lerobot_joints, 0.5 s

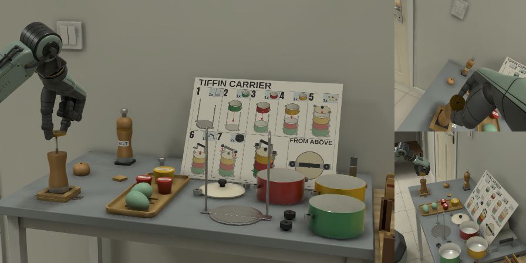R joints 46 4 125 29 -101 -22, 458 -211 173, 2 17 -98, 99 -13 0, 26, tips 19 25 149, 20 85 150, 8 54 76, -13 51 67. Torso joints 722. Camera -801 -901 489, 94 25 -22, 26 -97 1
{"j1.pos": 45.7, "j2.pos": 3.7, "j3.pos": 124.8, "j4.pos": 29.5, "j5.pos": -100.8, "j6.pos": -22.2, "grip.pos": 22, "thumb_x.pos": 19.2, "thumb_y.pos": 24.8, "thumb_z.pos": 148.7, "index_x.pos": 20.3, "index_y.pos": 84.9, "index_z.pos": 149.8, "middle_x.pos": 8.3, "middle_y.pos": 53.9, "middle_z.pos": 75.5, "ring_x.pos": -13.3, "ring_y.pos": 51.4, "ring_z.pos": 67.1, "t1.pos": 722.0}

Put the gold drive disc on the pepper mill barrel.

{"j1.pos": 45.8, "j2.pos": 2.9, "j3.pos": 123.6, "j4.pos": 29.6, "j5.pos": -99.3, "j6.pos": -23.7, "grip.pos": 9, "thumb_x.pos": 21.2, "thumb_y.pos": 45.9, "thumb_z.pos": 144.5, "index_x.pos": 22.8, "index_y.pos": 65.7, "index_z.pos": 145.3, "middle_x.pos": 8.3, "middle_y.pos": 53.4, "middle_z.pos": 76.3, "ring_x.pos": -13.3, "ring_y.pos": 50.6, "ring_z.pos": 67.6, "t1.pos": 722.0}
